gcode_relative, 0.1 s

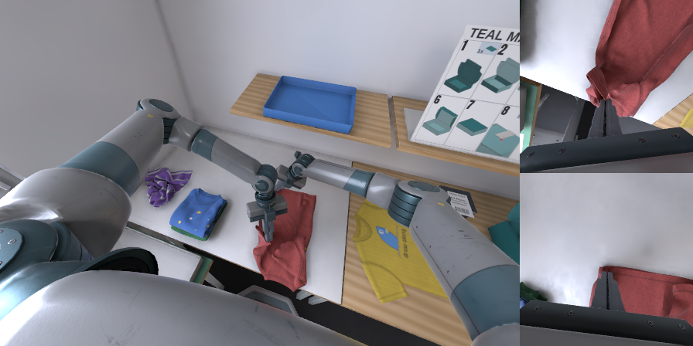R 638 101 820, 13 36 -92, 4 -93 -36, 1. L 369 68 891, -32 -18 -93, 57 -82 -4, 2. Base. Head 18 52. Camera 128 24 1595, 58 19 -79, 31 -95 0

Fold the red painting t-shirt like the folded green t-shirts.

T1 G91 G1 X0.4 Y-4.5 Z1.2 A3.0 B0.2 C0.6 S0.5
T2 G91 G1 X0.4 Y-9.8 Z-4.1 A0.4 B1.0 C-0.8 S0.2
